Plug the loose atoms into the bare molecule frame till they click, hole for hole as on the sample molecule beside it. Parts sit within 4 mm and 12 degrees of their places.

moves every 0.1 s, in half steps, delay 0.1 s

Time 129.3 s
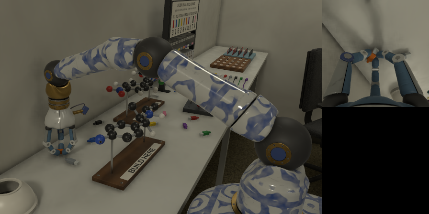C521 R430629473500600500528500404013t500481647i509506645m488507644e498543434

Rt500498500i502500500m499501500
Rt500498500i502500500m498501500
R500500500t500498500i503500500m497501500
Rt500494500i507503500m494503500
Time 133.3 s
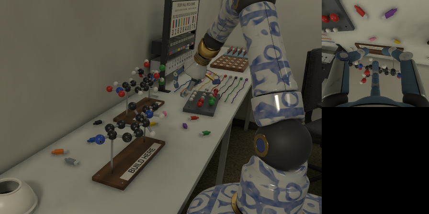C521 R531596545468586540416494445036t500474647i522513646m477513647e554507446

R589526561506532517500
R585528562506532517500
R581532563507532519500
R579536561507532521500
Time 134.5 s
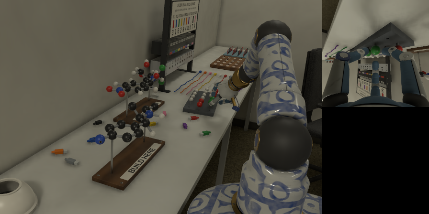C521 R569617580471569567407463498036t500474647i522513646m477513647e577532470

hold
hold
R497506505
R493512512
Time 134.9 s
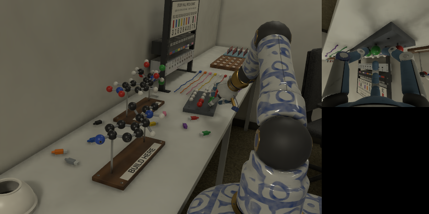C521 R569618581471568567407463498036t500474647i522513646m477513647e577532470

R492514516
R492514516
R493514512
R494512510
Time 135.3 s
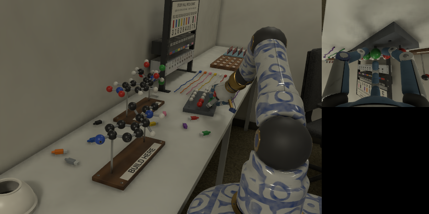C521 R567621584471568567407463498036t500474647i522513646m477513647e576536473

R496506507
R499502504
R500502502
hold
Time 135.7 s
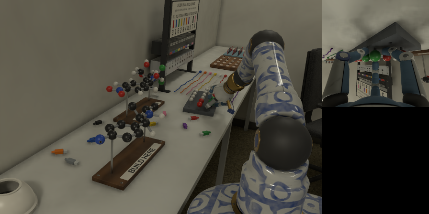C521 R566622585471568567407463498036t500474647i522513646m477513647e575539474

hold
Rt500503500i499499500m503498499
Rt500505500i497498500m505497499
Rt500505500m505497500
Rt500505500i497498500m504498500
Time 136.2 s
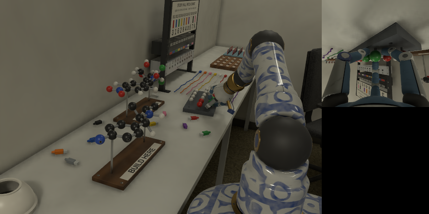C521 R566622585471568567407463498030t500477647i521512646m480511646e575539474

Rt500505500i497498500m504498500
Rt500505500i497498501m500499500
Rt500499500i497498501
Rt500503499i497498499m504497498
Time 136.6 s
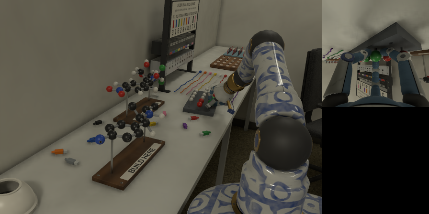C521 R566622585471568567407463498025t500481647i518511647m482511647e575539474

Rt500508496i492495495m511493495
Rt500511495i490494494m514493493
Rm513493494
Rm512493494
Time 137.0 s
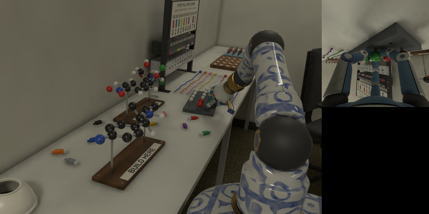C521 R566622585471568567407463498022t500482646i517510646m484510646e575539474

Ri490494495
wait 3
R500488498
R500478498
R500470498497500503500
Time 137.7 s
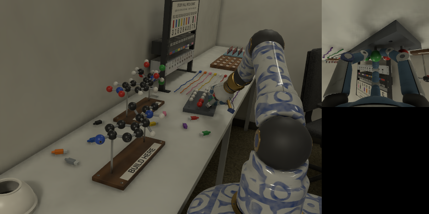C521 R566621585471568567407463498022t500482646i517510646m484510646e575538474

R497464495492500508500
R492458483484502518500
R485454471477504526500
R480458458470504530500t500510496i489494494m512492494
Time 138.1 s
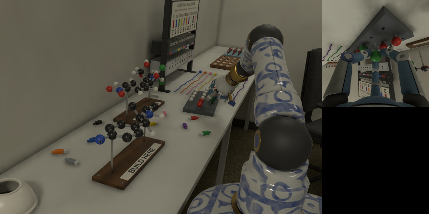C521 R565613583465571562411454503022t500482646i517510646m484510646e573535472

R477466448465506533500t500511495i487493493m513491493
R474474444463510534500t500513494i485492492m515490492e496484491
R474482443461510534500m516490492e494488493
R472488443460512532500e499490494
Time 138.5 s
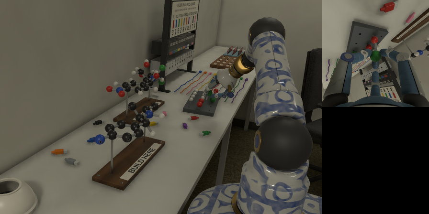C521 R559606571451574546426437522022t500482646i517510646m484510646e572530469

R474492444460514530500
R474496444459514528500
R472498445459514528500
R472502445458514529500
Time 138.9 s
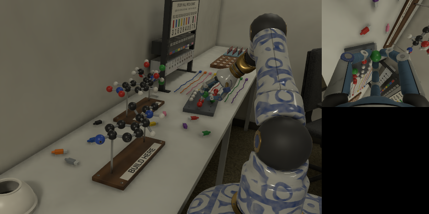C521 R553604558438573530444433549022t500482646i517510646m484510646e572527468

R472506445457516527500
R472508445459516526500
R473508447459516526500
R473510447459516524500
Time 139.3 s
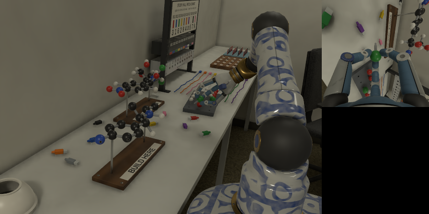C521 R547605546427566517465443574022t500482646i517510646m484510646e573526467

R471512447458516522500
R471510449457516525500t500512495i487492493m514491493
R471512449457514525500t500510495i489493494m513492493
R469514450459514524500t500512495i487492493m514491492
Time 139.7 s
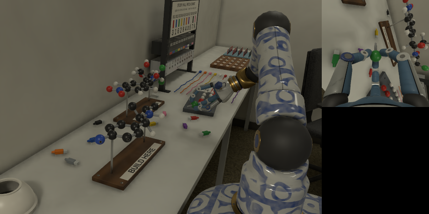C521 R540607534417555507485466593022t500482646i517510646m484510647e574526466

R467514450459514524500t500509496i490494495m511493494
R469514450457512525500
R467514450459510524500
R466514451459510526500
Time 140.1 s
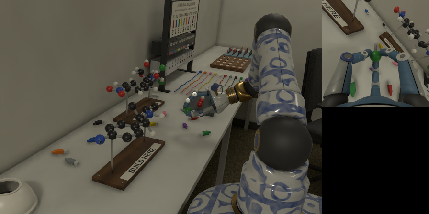C521 R533610522408540500498496600022t500482646i517510646m484510646e575527467

R466514453457508527500
R464514453457506527500
R462512454459506528500e500532518
R460510454460504530500
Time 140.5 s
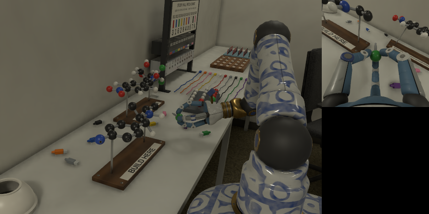C521 R524612512402520497502528596022t500482646i517510646m484510646e577532470

R459506456460502530500
R460502462464498529500
R462498470470496528500
R471492480477498522500
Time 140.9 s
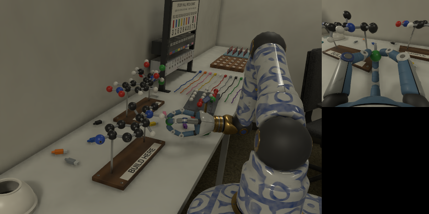C521 R515613503400496495493554584022t500482646i517510646m484510646e577540474

R479488489483498516500
R488492495492498508500
R496498499497498503500
hold
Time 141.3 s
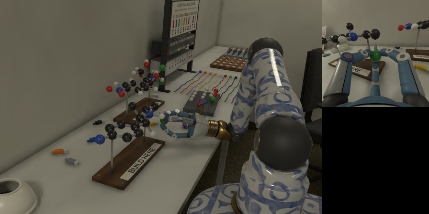C521 R511611501401485495487562577022t500482646i517510646m484510646e576544476

hold
R496496499
R489492498501500498500
R490492500
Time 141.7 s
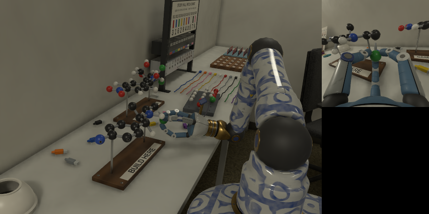C521 R511610501401485494486562577022t500482646i517510646m484510646e576544476

R494492501
R496494501
R496494499
R496492499
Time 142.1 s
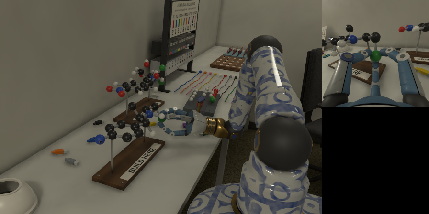C521 R509609501401486494487562578022t500482646i517510646m484510646e575543476

R496494501
R498496500
hold
R500500500
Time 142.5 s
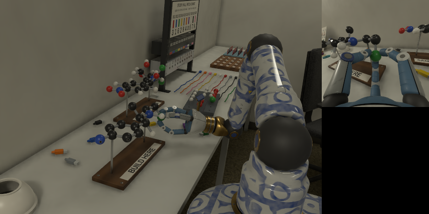C521 R509608501401486494487562578022t500482646i517510646m484510646e575542475

hold
R498500500t500512495i486492493m514491493
R494494499t500521489i476486484m525485484
R490488500t500528483i468481475m533480474
R488486501t500532479i465479470m537478468
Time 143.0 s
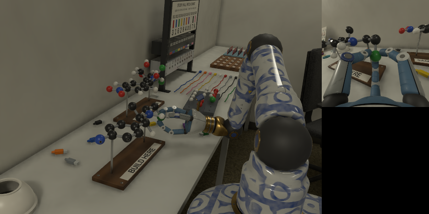C521 R508607501401486494487562578021t500482646i516510645m484510646e575541475

R486484503t500534476i463477465m541476462
R486486503t500536473i460475460m544475456
R486486503i461475461
hold
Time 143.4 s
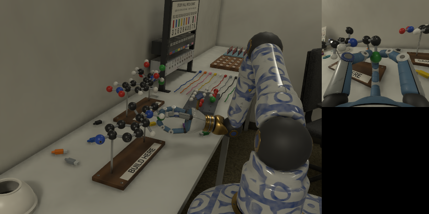C521 R508607501401487494487562577020t500484645i514511644m483510646e575540475

hold
R486484503
R484482504
hold
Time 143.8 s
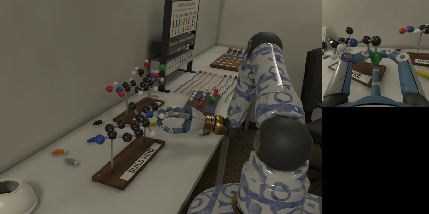C521 R508607501401487494487562577020t500485644i514511644m483511646e574540474

hold
R489490505
R495496503
R499500502
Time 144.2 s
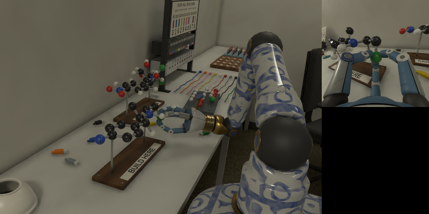C521 R508607501401487494487562577020t500485644i514511644m483511646e574540474

R502504501
R504506501
R502504501
Ri460475460m542475457
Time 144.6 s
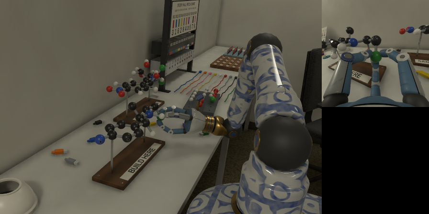C521 R508607501401486494486562577020t500484645i515511645m484510646e575541475

hold
Rt500528482i467480473m535479471
Rt500510495i487492493m514492493
R500502500t500499500i500500501m500500501
Ri501501500m499501500
Rt500499500i501501500m499501500
Rt500499499i501501499m499501499
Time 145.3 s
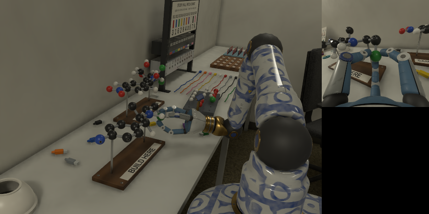C521 R508607501401486494487562578025t500481646i518511646m482510647e575541475

Rt500496500i503502500m495503500
Rt500494500i505503500
Rt500494501i505502501
R506500501t500497501i502500501
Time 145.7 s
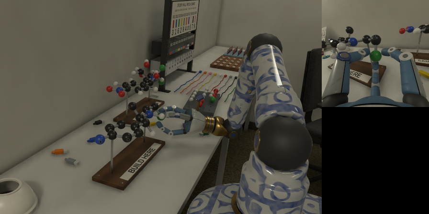C521 R508607501401486494487562578034t500476646i521514646m478513647e575541475

R515500501
R523502503501500498500
R528502504502500493500
R528498506505502486500t500505500i496497500m504497500
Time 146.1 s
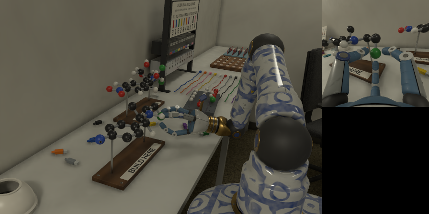C521 R512608501401488494488561578037t500474647i523513647m477513647e576541475

R527494508508502475500t500510497i488493495m513492495
R521492511515502468500t500502500i499499500m502499500
R518490514520502462500t500506498i492496497m508495497
R516488515521500460500t500516492i481489489m519489488
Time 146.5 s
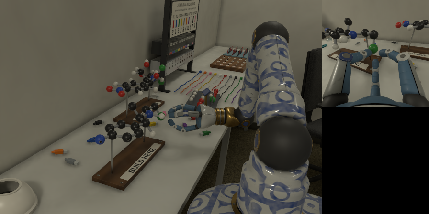C521 R517608503400508496501556583023t500480645i516510645m484509645e576533470

R512486514521500460500t500503499i497498499m504498499
R507488513523498459500t500493503i508504504m492505504
R507488513523496459500
R505488513524496461500
